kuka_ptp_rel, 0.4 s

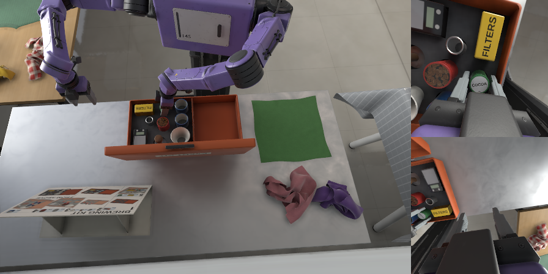R joints 138 90 45 118 -51 -113 51, 410 -402 213, 0 0 -100, 26 -97 0, 59. L joints 104 -11 57 105 -83 -47 54, 300 -145 51, 6 -25 -97, -97 -26 1, 46. Torso joints 838. Base. Camera 858 156 1111, -39 -8 -92, -19 98 -1

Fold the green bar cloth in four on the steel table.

R: PTP_REL {A1 0.01, A2 0.05, A3 0.01, A4 0.03, A5 -0.01, A6 -0.03, A7 0.01}
L: PTP_REL {A1 1.69, A2 0.55, A3 1.02, A4 1.35, A5 1.24, A6 -0.68, A7 0.24}
